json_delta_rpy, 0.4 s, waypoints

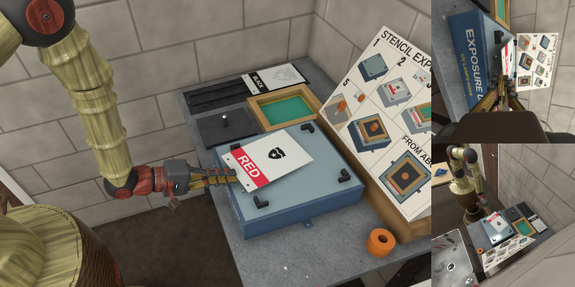R 556 90 123, 94 -6 -34, 34 -2 94, 1. Base. Camera 400 -399 800, 18 66 -73, 93 -35 -9

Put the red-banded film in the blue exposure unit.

{"arm": {"position": {"x": 0.9, "y": -2.1, "z": -6.9}, "rotation": {"roll": 0.5, "pitch": 4.2, "yaw": -0.1}, "grip": 0.00}, "base": {"forward": -0.1, "left": -0.2, "turn_left": 0.0}}
